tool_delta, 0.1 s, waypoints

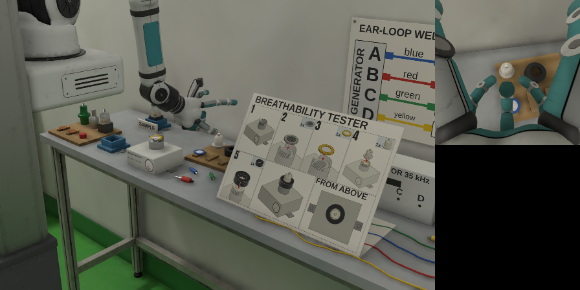R -24 526 1529, 62 59 52, 1 65 -76, 98, tips 0 -119 127, 110 -36 130, 18 25 146, 12 -18 94, -29 -10 146. Camera 624, 0 36 93, 100 0 0

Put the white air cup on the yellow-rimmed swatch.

R500500506500500500501t500500500i501500499m500500499r500500500l500500500
